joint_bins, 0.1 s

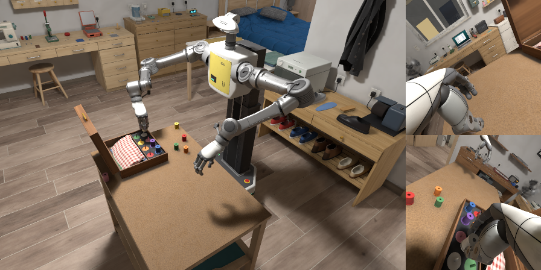R joints 60 44 -59 103 83 -59 -16, 629 -50 134, 0 1 -100, 17 98 1, 23, tips 15 30 134, 25 67 135, 7 70 135, -11 64 131. L joints 41 103 -68 122 42 -30 73, 564 498 193, 9 -6 -99, -99 -9 -9, 50, tips 13 -18 134, 25 -83 136, 7 -83 135, -11 -84 131. Torso joints 726. Base. Camera 1090 1250 1054, -46 -67 -59, -83 55 2

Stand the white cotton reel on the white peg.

126 130 128 128 129 129 125 19 128 128 128 128 128 128 128 128 128 128 128 128 128 128 128 128 128 128 128 123 128 128 128 128 128 128 128 128 128 128 128 128 128 128 128 128
